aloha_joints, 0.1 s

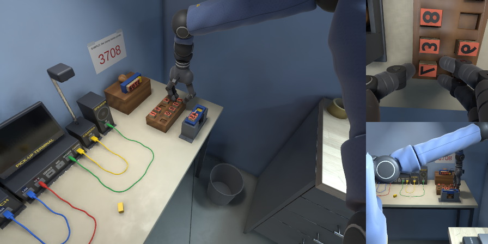R joints -16 111 -7 96 -64 17 110, 563 -804 75, 0 0 -100, 99 -15 0, 34, tips 0 -29 177, 15 28 178, -15 28 179. Torso joints 613. Base. Camera 344 -139 665, 19 -65 -74, -94 -34 6
[-0.273, 1.939, -0.119, 1.679, -1.121, 0.305, 1.927, 0.23, 0.000, -0.029, 0.177, 0.015, 0.028, 0.178, -0.015, 0.028, 0.179, 0.613, 0.000, 0.000, 0.000]

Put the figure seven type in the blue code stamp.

[-0.273, 1.939, -0.119, 1.679, -1.121, 0.305, 1.927, 0.16, 0.000, -0.024, 0.177, 0.015, 0.022, 0.178, -0.015, 0.022, 0.179, 0.613, 0.000, 0.000, 0.000]
